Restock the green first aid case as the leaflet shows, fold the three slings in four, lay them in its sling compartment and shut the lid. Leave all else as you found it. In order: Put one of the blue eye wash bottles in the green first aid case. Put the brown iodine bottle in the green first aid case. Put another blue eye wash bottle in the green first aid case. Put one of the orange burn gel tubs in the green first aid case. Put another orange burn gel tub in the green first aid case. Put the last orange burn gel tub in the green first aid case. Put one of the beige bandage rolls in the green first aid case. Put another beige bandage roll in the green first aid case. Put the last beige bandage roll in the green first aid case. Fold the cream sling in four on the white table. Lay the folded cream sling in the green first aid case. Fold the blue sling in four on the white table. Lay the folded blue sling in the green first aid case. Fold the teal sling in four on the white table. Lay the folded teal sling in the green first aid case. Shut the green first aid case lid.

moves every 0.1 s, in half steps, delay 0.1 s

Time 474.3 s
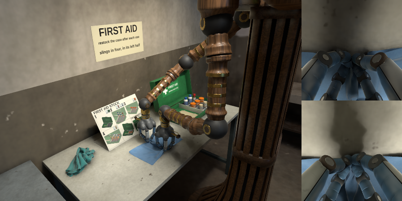C523 R483714569502600498600498503001t500491680i512499680m501512680r482499679e558583608 L513714542497600504503504400012t500514680i517501680m501483681r486501681e567622452

Ri467500475 L501504499t500476485i466499477m499531478r534499477
Rm500465474r527503480 Lt500475484i464499475m499534476r536499474
hold
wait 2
R504500499 L501500499
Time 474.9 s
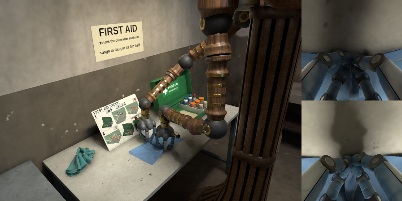C523 R483714569502600498600498503000t500492679i511500679m500511679r488497676e558583609 L513714542497600504503504400006t500511679i515501679m502485679r488499679e567622451

R504496499 L501496499
R506486500 L501488499500498503500m498532477
R504476501 L503478500
R503470500t500523484r527503481 L504470499
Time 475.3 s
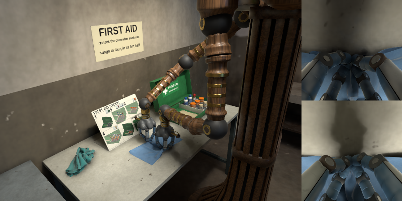C523 R484713569502600498600498503000t500492679i511501679m500511679r488497676e558583610 L513712542496600504503504400005t500511679i514500679m502486678r488499679e567622451

R503466500499498499500 L504468499
R501464501 L503468500
R501466501 L503466500
R503466500 L503466500
